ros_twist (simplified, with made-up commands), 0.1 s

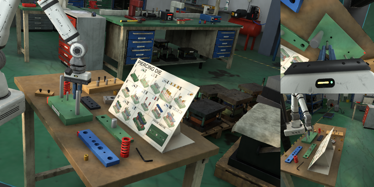R 175 -376 100, -1 0 -100, -11 99 0, 9. Base. Camera -962 -976 652, 90 24 -37, 30 -95 11

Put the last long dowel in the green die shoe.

twist: {linear: {x: -0.001, y: 0.000, z: -0.027}, angular: {x: 0.00, y: 0.00, z: 0.00}}
gripper: {position: 0.000}
cmd_vel: {linear: {x: 0.000, y: 0.000}, angular: {z: 0.00}}
